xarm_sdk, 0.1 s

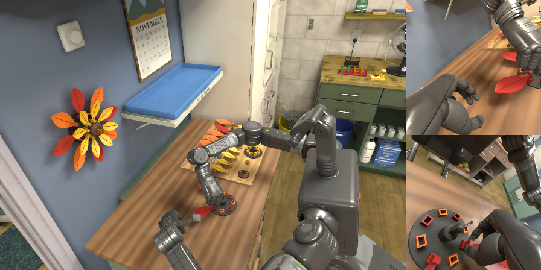R 466 84 40, 4 11 -99, -89 46 2, 0, tips 16 36 124, 16 57 126, 7 45 63, -10 43 56, -22 42 50. L 533 249 63, -8 -37 -93, -78 60 -17, 26, tips 15 -26 124, 24 -68 126, 6 -67 125, -10 -40 66, -21 -39 60. Base. Camera 145 752 920, 38 -73 -57, -90 -42 -6
right.set_servo_cartesian([465.6, 84.2, 40.5, 179.0, 6.7, -117.8])
right.set_gripper_position(0)
right.move_thumb(15.7, 35.6, 124.2)
right.move_index(15.9, 56.7, 125.6)
right.move_middle(6.8, 44.7, 63.0)
right.move_ring(-10.5, 42.9, 55.9)
right.move_little(-22.0, 41.7, 50.4)
left.set_servo_cartesian([533.4, 249.0, 63.0, -169.6, -19.8, -131.2])
left.set_gripper_position(233)
left.move_thumb(15.0, -26.1, 124.5)
left.move_index(23.5, -67.5, 125.7)
left.move_middle(6.2, -67.4, 125.1)
left.move_ring(-9.7, -40.0, 66.3)
left.move_little(-21.3, -39.1, 59.7)
base.move(0.0, 0.0, 0.0)

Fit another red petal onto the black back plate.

right.set_servo_cartesian([466.5, 84.1, 35.3, 179.0, 6.7, -117.8])
right.move_thumb(17.8, 49.5, 119.3)
right.move_index(18.0, 42.5, 120.4)
right.move_middle(6.7, 44.6, 62.8)
right.move_ring(-10.7, 43.2, 55.8)
right.move_little(-21.7, 41.7, 50.3)
left.set_servo_cartesian([533.4, 248.8, 63.1, -169.6, -19.8, -131.2])
left.set_gripper_position(235)
left.move_thumb(15.2, -26.5, 124.1)
left.move_index(23.6, -67.6, 126.0)
left.move_middle(6.2, -67.5, 125.1)
left.move_ring(-9.7, -40.0, 66.6)
left.move_little(-21.0, -39.3, 59.8)
base.move(0.2, 0.0, 0.0)
